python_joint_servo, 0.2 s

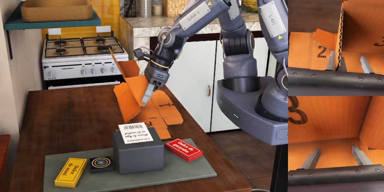R joints -48 46 -39 116 -51 4 72, 499 -101 18, 51 -2 -86, -4 -100 0, 82. L joints -38 39 -16 101 -32 31 46, 517 41 77, 40 -2 -92, -4 -100 0, 3. Torso joints 488. Base. Camera 763 1157 540, -20 -91 -37, -98 22 -1
right.servo_j([-0.845, 0.799, -0.673, 2.030, -0.898, 0.076, 1.262])
right.gripper.move(0.082)
left.servo_j([-0.659, 0.675, -0.286, 1.766, -0.560, 0.546, 0.799])
left.gripper.move(0.003)
torso.move(0.488)
base.move(0.000, 0.000, 0.000)

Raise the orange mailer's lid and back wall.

right.servo_j([-0.823, 0.813, -0.657, 2.022, -0.899, 0.079, 1.256])
left.servo_j([-0.643, 0.704, -0.285, 1.755, -0.559, 0.531, 0.794])
left.gripper.move(0.004)
torso.move(0.486)
